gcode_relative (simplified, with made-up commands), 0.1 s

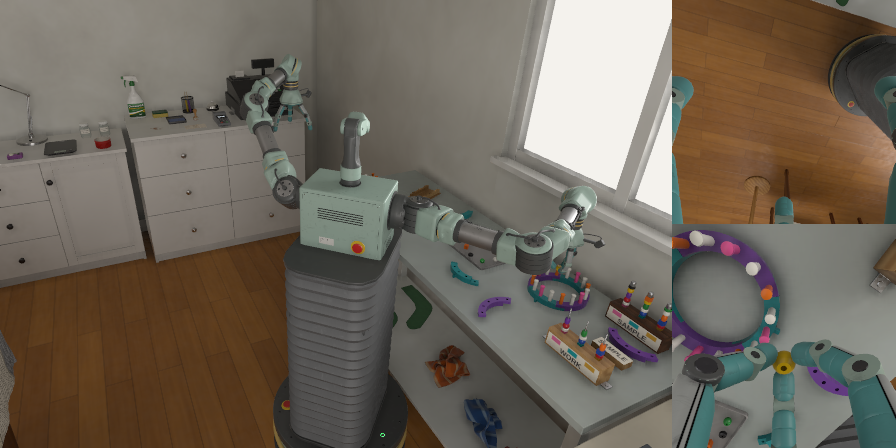R 158 -671 170, 0 0 -100, -71 70 0, 15, tips 0 -15 147, 14 7 147, -14 8 147. L 498 414 399, 0 0 -100, 0 -100 0, 142, tips 0 82 147, 71 -41 147, -71 -41 147. Base. Camera -1323 -428 1044, 82 29 -49, 34 -94 2

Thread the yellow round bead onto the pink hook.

T1 G91 G1 X-22.8 Y-4.0 Z4.0 A0.0 B0.0 C0.0 S0.3
